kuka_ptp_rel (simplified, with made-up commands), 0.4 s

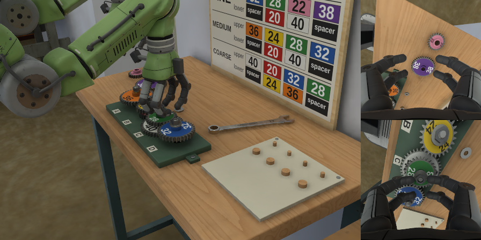R joints -12 -8 23 99 118 150 104, 424 -127 63, 0 0 -100, 90 43 0, 22, tips 18 -19 131, 18 19 130, -18 18 130, -18 -18 130. L joints 6 -11 51 73 120 147 -44, 479 240 105, 0 0 -100, 93 36 0, 55, tips 18 35 135, 18 -36 135, -18 -35 135, -18 35 135. Torso joints 809. Base. Camera 92 -864 466, 39 79 -47, 88 -47 -7

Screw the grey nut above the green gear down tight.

R: PTP_REL {A1 -1.62, A2 -1.74, A3 6.83, A4 -6.75, A5 3.36, A6 -3.99, A7 -45.47}
R: GRIP(21.7)
L: GRIP(55.0)
